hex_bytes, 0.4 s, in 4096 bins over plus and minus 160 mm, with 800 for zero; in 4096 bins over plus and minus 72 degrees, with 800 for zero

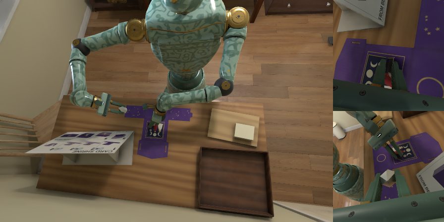R -341 859 308, 79 61 -10, -14 2 -99, 27. L -206 973 251, -52 77 -37, 8 48 88, 13. Base. Camera 996, -11 94 32, 99 12 0

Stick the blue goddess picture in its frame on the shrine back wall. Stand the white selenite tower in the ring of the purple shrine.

64E732A1E6FC61594FC6A8147F47E9800800800E13800800800
